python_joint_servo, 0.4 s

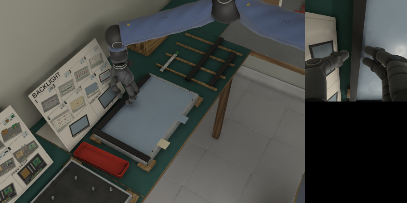R joints 90 10 -116 51 -72 18 -48, 976 -105 71, -6 0 -100, -100 -1 6, 33, tips 0 -29 176, 15 27 178, -15 27 178. Torso joints 757. Base. Camera 242 809 1304, 36 -57 -74, -84 -54 0
arm.servo_j([1.568, 0.176, -2.022, 0.882, -1.255, 0.316, -0.831])
arm.gripper.move(0.033)
arm.move_thumb(0.000, -0.029, 0.176)
arm.move_index(0.015, 0.027, 0.178)
arm.move_middle(-0.015, 0.027, 0.178)
torso.move(0.757)
base.move(0.000, 0.000, 0.000)

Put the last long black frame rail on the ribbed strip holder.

arm.servo_j([1.563, 0.176, -2.023, 0.884, -1.248, 0.311, -0.828])
arm.move_middle(-0.015, 0.026, 0.178)
